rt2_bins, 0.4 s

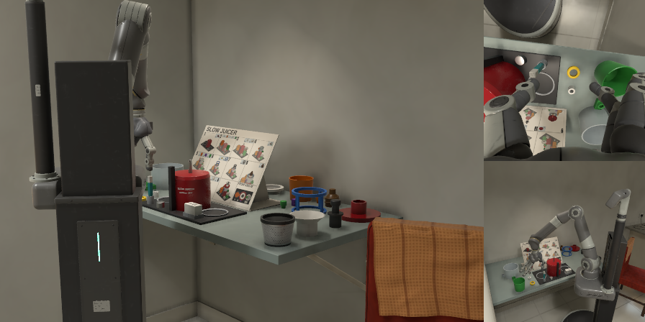R 510 -53 894, -1 0 -100, 75 67 -1, 96, tips 0 -60 176, 30 121 160, 0 60 178, -30 125 157. Base. Camera -1870 -289 1317, 98 -6 -17, -6 -100 -1

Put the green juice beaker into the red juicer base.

0 162 153 127 129 127 137 77 128 128 128 128 128 128 128 128 128 128 128 128 128 128 128
